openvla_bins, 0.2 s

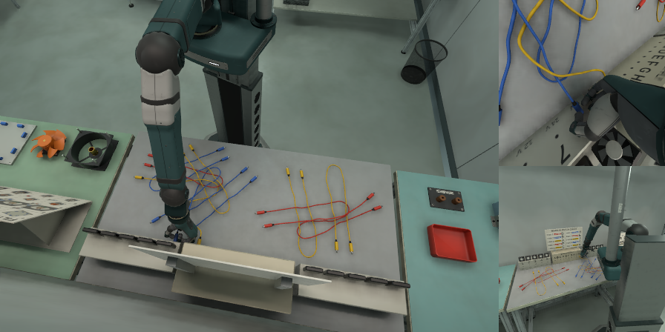R -253 256 876, -62 65 43, 78 48 41, 9, tips 18 30 106, 18 64 107, 7 43 73. Base. Camera 943, -1 -44 -90

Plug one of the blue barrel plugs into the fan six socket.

128 128 128 128 128 127 23 128 128 128 128 128 128 128 128 128 128 128 128
